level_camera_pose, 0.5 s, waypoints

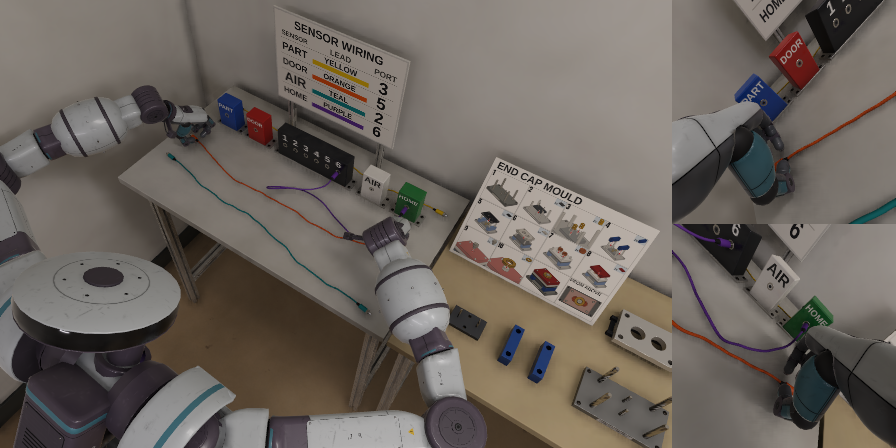R 226 1173 775, 16 99 -3, 41 -4 91, 8, tips 24 38 134, 27 79 136, 9 54 93. L -404 1173 1202, -7 99 13, -72 4 -69, 8, tips 24 -38 133, 26 -78 135, 9 -54 93. Base. Camera 1183, 4 80 59, 100 -5 0
R556793444516599497541496591008t500500500i500500500m500500500 L399793551493599513428504431008t500500500i500500500m500500500 B500500500

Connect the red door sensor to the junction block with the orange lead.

R556796444515599497541496591006t501502500i500499500m500499499 L399796551493599513428504431007t500499500i500501500m500500499
